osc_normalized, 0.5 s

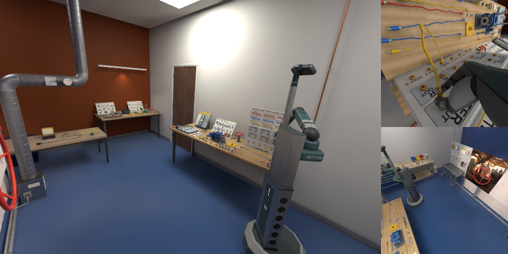R 220 705 1060, 66 28 -70, -70 56 -44, 4, tips 16 33 124, 16 59 126, 6 45 62. Base. Camera -861 -1255 1711, -3 96 -28, 100 5 5

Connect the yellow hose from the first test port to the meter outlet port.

[0.012, 0.018, 0.000, 0.000, 0.000, 0.000, 1.00, 0.000, 0.000, 0.000, 0.000, 0.000, 0.000, 0.000, 0.000, 0.000, 0.000, 0.000, 0.000]
